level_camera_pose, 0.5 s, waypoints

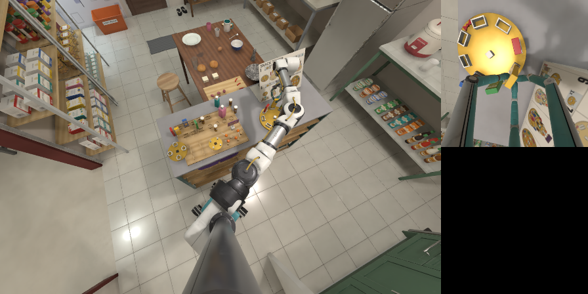R 423 923 759, 2 100 -6, -12 6 99, 11, tips 0 -19 199, 6 5 198, -8 5 198. Base. Head -50 68. Camera 1041, 0 93 37, 100 0 0
R606731440502600494488506599011t500500500i500500500m500500500 B500500500 E500500

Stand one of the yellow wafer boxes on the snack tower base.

R605734439505600495489506599000t500513496i499490498m499492499
